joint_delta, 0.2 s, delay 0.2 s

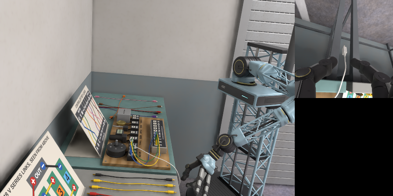R joints -88 89 -50 112 -21 -18 21, 634 340 758, 68 -9 -73, 9 100 -3, 29, tips 0 -27 176, 30 125 157, 0 25 178, -30 123 158. Torso joints 626. Base. Camera 1379 1370 1612, -40 -86 -32, -91 40 8

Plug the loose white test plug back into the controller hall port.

R529564496410527560507501t500500500i500500500m500500500r500502498
